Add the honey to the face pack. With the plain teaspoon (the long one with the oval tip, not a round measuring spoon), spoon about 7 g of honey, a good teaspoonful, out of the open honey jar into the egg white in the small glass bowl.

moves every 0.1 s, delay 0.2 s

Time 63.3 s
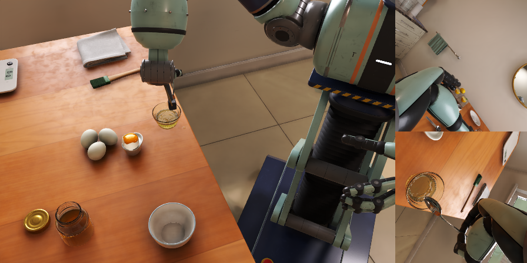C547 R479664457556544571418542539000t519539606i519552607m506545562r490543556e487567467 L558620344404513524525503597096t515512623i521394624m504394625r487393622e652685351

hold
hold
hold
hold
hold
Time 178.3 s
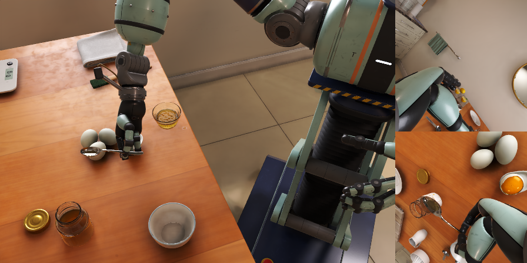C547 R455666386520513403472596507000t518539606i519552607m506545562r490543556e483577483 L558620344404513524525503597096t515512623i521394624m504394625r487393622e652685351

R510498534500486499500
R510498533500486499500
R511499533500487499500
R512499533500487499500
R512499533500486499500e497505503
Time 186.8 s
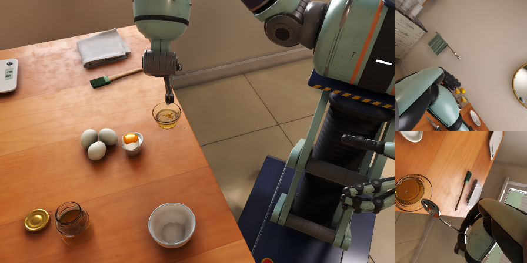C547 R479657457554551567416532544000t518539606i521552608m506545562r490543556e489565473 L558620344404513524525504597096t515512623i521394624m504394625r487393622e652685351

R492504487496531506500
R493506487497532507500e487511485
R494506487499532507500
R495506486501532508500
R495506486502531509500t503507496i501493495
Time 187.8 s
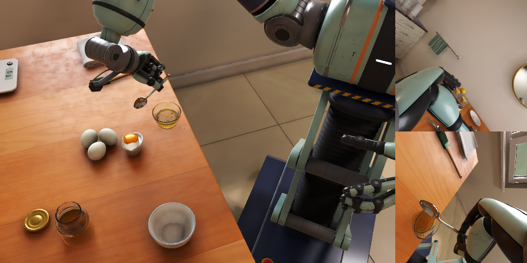C547 R473661439569572490492521597000t519539606i519551607m506545562r490543556e485569471 L558620344404513524525503597096t515512623i521394624m504394625r487393622e652685351

R497506485503532508500
R498506485504532507500
R498506485505531506500e497500485
R498506483506531505500e497500482
R497506483506531505500e495504490
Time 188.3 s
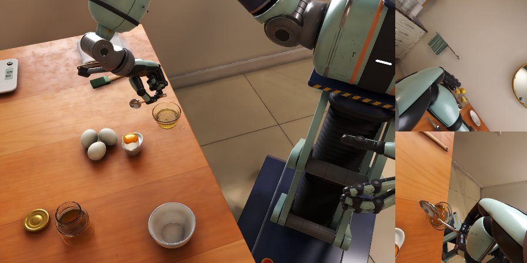C547 R470665429542582461545519587000t519539606i519551607m506545562r490543556e486568471 L558620344404513524525503597096t515512623i521394624m504394625r487393622e652685351

R497506483507532504500i501494496e493508495
R497506483507532503500
R498507482507532501500
R497506481508531500500e493506484
R497506481508531499500e492509486
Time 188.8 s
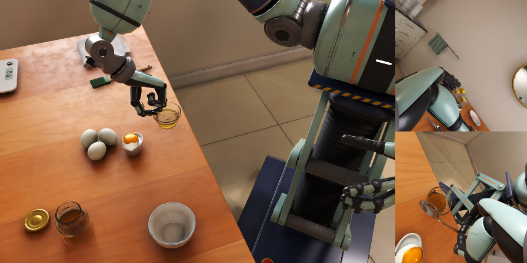C547 R466669419510589456585516550000t519539606i519551607m506545562r490543556e486568469 L558620344404513524525504597096t515512623i521394624m504394625r487393622e652685351

R496506481508531499500e492507482
R496506482509531498500e493506478
R496506481509532498500e492508481
R496507480509532498500e493508480
R495506481508531498500e494508479
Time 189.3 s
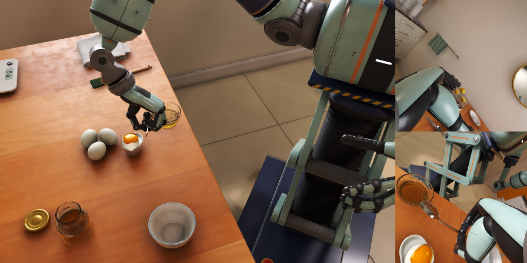C547 R463674409489595471599511497000t519539606i519551607m506545562r490543556e485568464 L558619344404513524525504597096t515512623i521394624m504394625r487393622e652685351

R495506481508531497500e494508478
R495506481508532497500e493509479
R494506481507532496500e493510479
R494507481505532495500
R494507482504531494500
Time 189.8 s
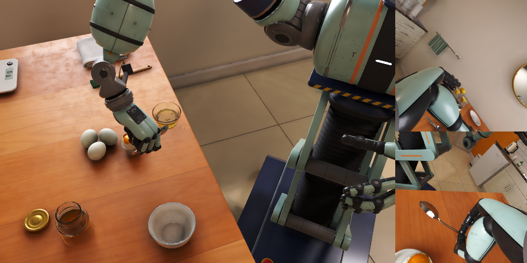C547 R460678398483599495582511444000t519539606i519551607m506545562r490543556e483570458 L558620344404513524525503597096t515512623i521394624m504394625r487393622e652685351

R494508484503529493500
R495514488501523495500
R497520492500516497500
R498525497500508498500
R499527500500503499500
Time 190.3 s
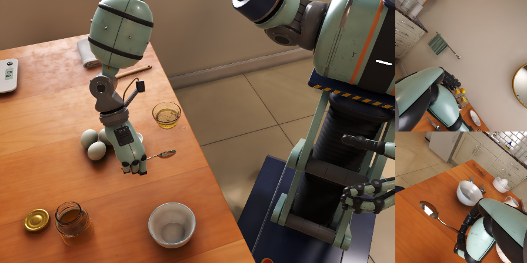C547 R457683389495600508543510410000t519539606i519551607m506545562r490543556e482573450 L558620344404513524525503597096t515512623i521394624m504394625r487393622e652685351

R500523502
R501516502
R501509502
R501506502
R501504501
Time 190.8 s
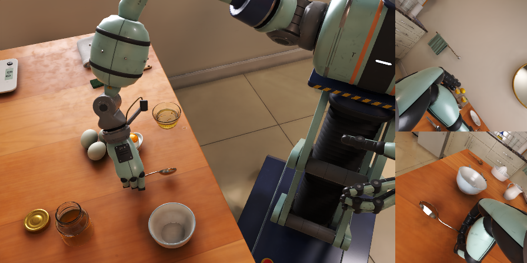C547 R456696388498600509536509407000t519539606i519551607m506545562r490543556e476583448 L558620344404514524525503597096t515512623i521394624m504394625r487393622e652685351

R500502501
hold
R501499502
hold
hold
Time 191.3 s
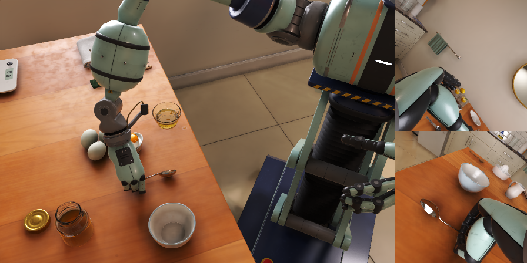C547 R456699388498600509536509407000t519539606i519551607m506545562r490543556e475585448 L558620344404513524525503597096t515512623i521394624m504394625r487393622e652685351

hold
hold
hold
R501498502
hold
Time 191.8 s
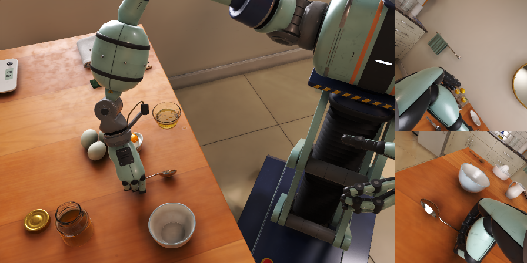C547 R457699388498600509537509407000t519539606i519551607m506545562r490543556e475585448 L558620344404513524525503597096t515512623i521394624m504394625r487393622e652685351

hold
hold
hold
hold
hold
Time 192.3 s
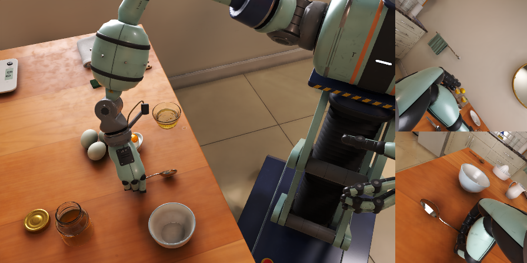C547 R457699388498600509537509407000t519539606i519551607m506545562r490543556e475584448 L558620344404513524525503597096t515512623i521394624m504394625r487393622e652685351

hold
hold
hold
hold
hold
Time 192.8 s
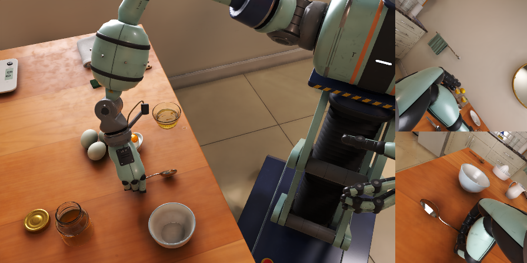C547 R457699388498600509537509407000t519539606i519551607m506545562r490543556e475584448 L558620344404513524525503597096t515512623i521394624m504394625r487393622e652685351

hold
hold
hold
hold
hold
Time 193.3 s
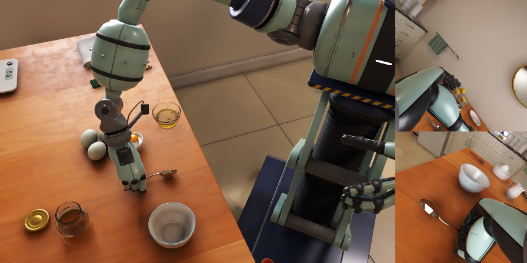C547 R457699388498600509537509407000t519539606i519551607m506545562r490543556e475584448 L558620344404513524525503597096t515512623i521394624m504394625r487393622e652685351

hold
hold
hold
R500500501
R500501501
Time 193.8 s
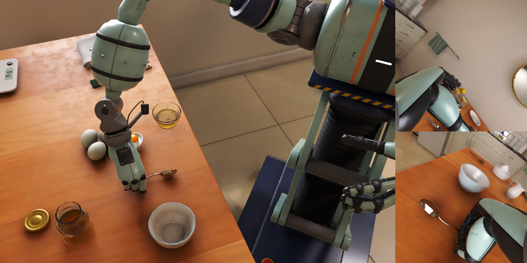C547 R457699388498600509537509407000t519539606i519551607m506545562r490543556e475584448 L558620344404513524525503597096t515512623i521394624m504394625r487393622e652685351

R500502502
R501499502
hold
hold
hold
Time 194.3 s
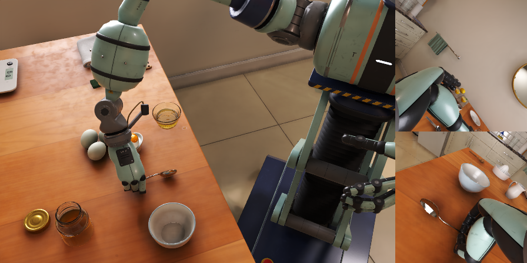C547 R457699388498600509537509407000t519539606i519551607m506545562r490543556e475585448 L558620344404513524525504597096t515512623i521394624m504394625r487393622e652685351

hold
hold
hold
hold
Rt501507497i501494498
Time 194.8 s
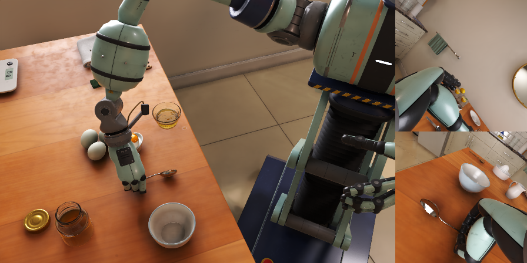C547 R457699388498600509537509407000t519539606i519551607m506545562r490543556e475585448 L558620344404513524525503597096t515512623i521394624m504394625r487393622e652685351

Rt500503499i500497499
Rt500499500i500500499
Ri500501500
hold
Rt501499500i500501500
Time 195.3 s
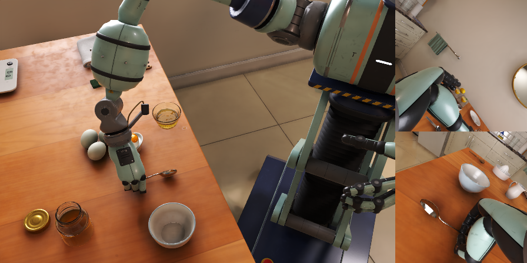C547 R457699388498600509537509407000t518538606i519552607m506545562r490543556e475585448 L558620344404513524525503597096t515512623i521394624m504394625r487393622e652685351

Rt501498500i500502500
Rt500494500i499508500m500500502r500499502
Rt499490501i498514500m500499506r500499505
Rt499492500i498516501r500497506
Rt499497500i498513501m500500506r500498506
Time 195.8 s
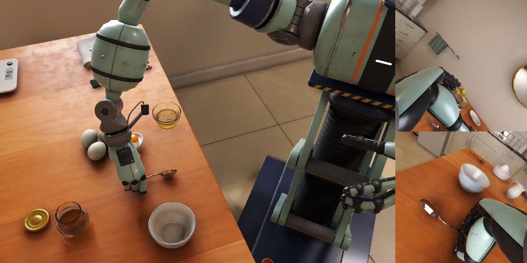C547 R457699388498600509537509407000t519535606i519555606m506545563r490543556e475585448 L558620344404513524525503597096t515512623i521394624m504394625r487393622e652685351

Ri498508501m500500506r500499505
hold
Ri499502502m500499503r500500502
Ri499500502
Rm500500501
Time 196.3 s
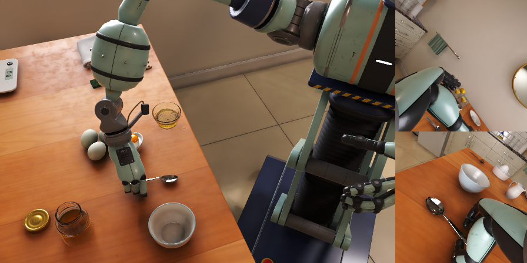C547 R457699388498600509537509407014t518528607i517571606m506544573r490540565e475585448 L558620344404513524525503597096t515512623i521394624m504394625r487393622e652685351

Ri500499502
Ri500498502
hold
Ri500498501
Ri500497501
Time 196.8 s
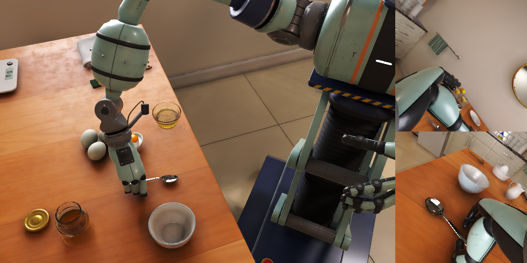C547 R457698388498600508537508407013t517528607i517569608m506544574r490540566e475585449 L558620344404513524525503597096t515512623i521394624m504394625r487393622e652685351

hold
hold
R500500503i500498500
R500498503
R500494503
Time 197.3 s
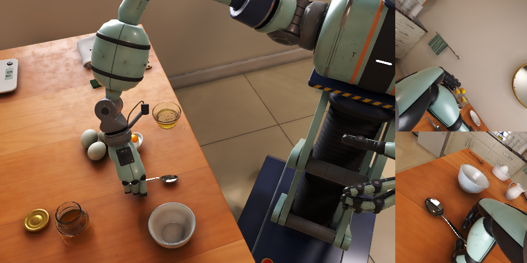C547 R457698387498600508537508407012t517528607i517566608m506544574r490540566e475584448 L558620344404513524525503597096t515512623i521394624m504394625r487393622e652685351

R500489502
R501482501i500500499
R502477502
R504470503t500496500i500504500
R506465505t499493501i499508500
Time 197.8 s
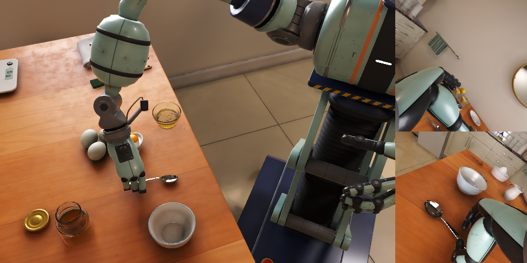C547 R457694388498600509536509407011t517528607i517565608m506544574r490540566e477581449 L558620344404513524525503597096t515512623i521394624m504394625r487393622e652685351

R507459506t499490501i499510500e513479505
R508456507t498490501i498510501e512482514
R508459507t499493501i499507501e510486515
R507466506e507491511
R505475505e503496505
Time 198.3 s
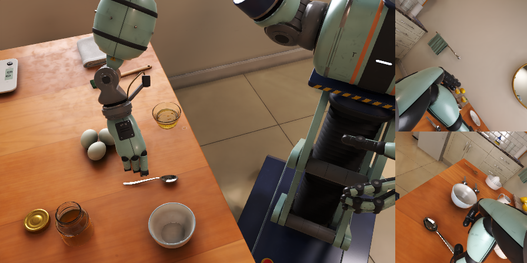C547 R460675390498600508536508407027t516518608i516576608m506544574r490540566e484569457 L558620344404513525525503597096t515512623i521394624m504394625r487393622e652685351

R504484504e500500499
R502492503500499500500e498503493
Re496504489
hold
R501499501
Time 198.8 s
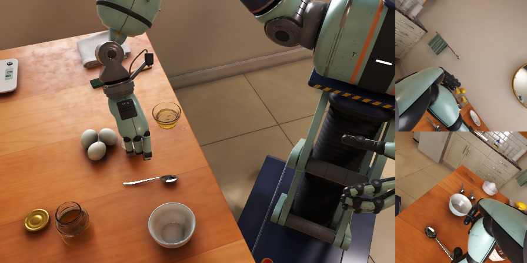C547 R462664392498600508536509407032t516515608i516579609m506544574r490540566e488565465 L558620344404513524525503597096t515512623i521394624m504394625r487393622e652685351

hold
hold
hold
hold
hold
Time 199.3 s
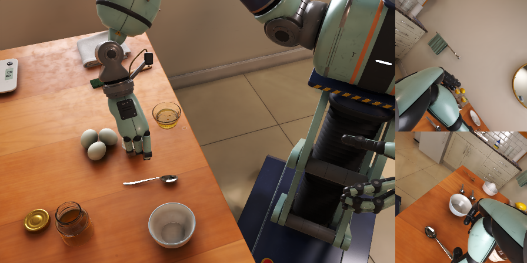C547 R462664392498600508537509407032t516515608i516579609m506544574r490540566e488564465 L558620344404513524525503597096t515512623i521394624m504394625r487393622e652685351

hold
hold
hold
hold
hold
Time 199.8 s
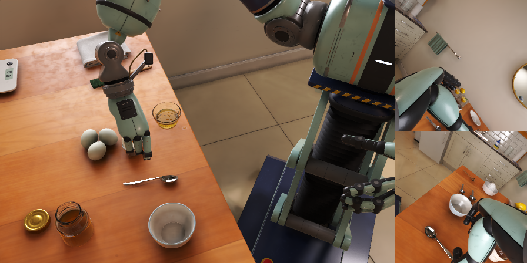C547 R462664392498600508537509407032t516515608i516579609m506544574r490540566e488564465 L558620344404513524525503597096t515512623i521394624m504394625r487393622e652685351

hold
hold
hold
hold
hold
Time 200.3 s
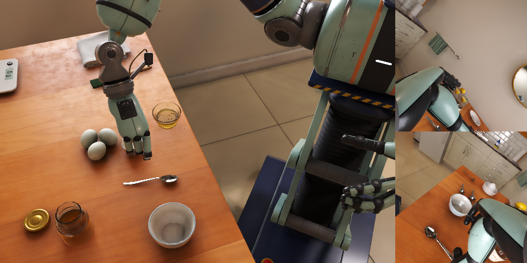C547 R462664392498600508537509407032t516515608i516579609m506544574r490540566e488564465 L558620344404513524525503597096t515512623i521394624m504394625r487393622e652685351

hold
hold
hold
hold
hold
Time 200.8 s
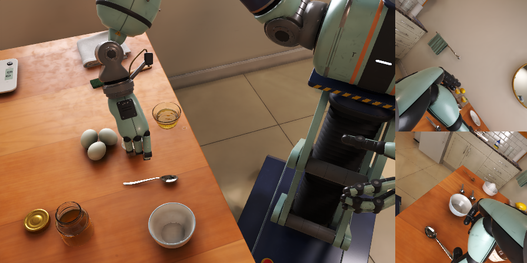C547 R462664392498600508537509407032t516515608i516579609m506544574r490540566e488564465 L558620344404513524525503597096t515512623i521394624m504394625r487393622e652685351

hold
hold
hold
hold
hold
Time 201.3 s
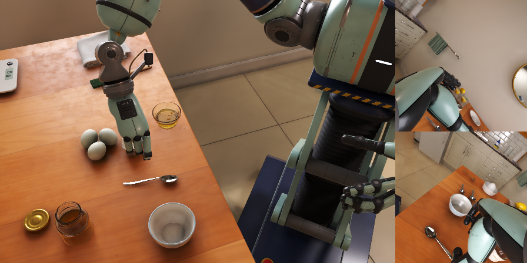C547 R462664392498600508537509407032t516515608i516579609m506544574r490540566e488564465 L558620344404513524525503597096t515512623i521394624m504394625r487393622e652685351

hold
hold
hold
hold
hold
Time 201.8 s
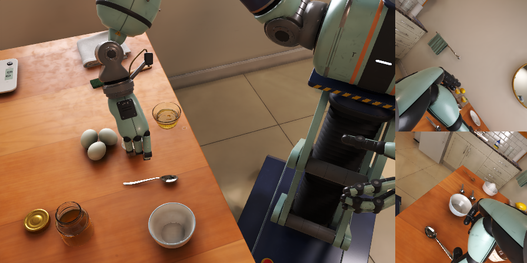C547 R462664392498600508537509407032t516515608i516579609m506544574r490540566e488564465 L558620344404513524525503597096t515512623i521394624m504394625r487393622e652685351

hold
hold
hold
hold
hold
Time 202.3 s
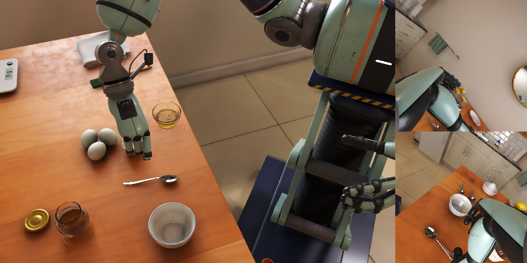C547 R462664392498600508537509407032t516515608i516579609m506544574r490540566e488564465 L558620344404513524525503597096t515512623i521394624m504394625r487393622e652685351

done
